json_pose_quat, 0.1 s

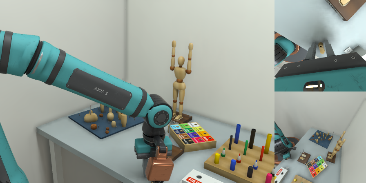R 407 -171 18, 2 4 -100, 80 -60 -1, 30. Camera -200 -627 577, 71 61 -34, 66 -75 2
{"arm": {"position": [0.407, -0.171, 0.018], "rotation": [0.014, -0.895, -0.446, -0.021], "gripper": 0.030}}

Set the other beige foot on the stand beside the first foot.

{"arm": {"position": [0.407, -0.172, 0.018], "rotation": [0.056, -0.889, -0.443, -0.102]}}
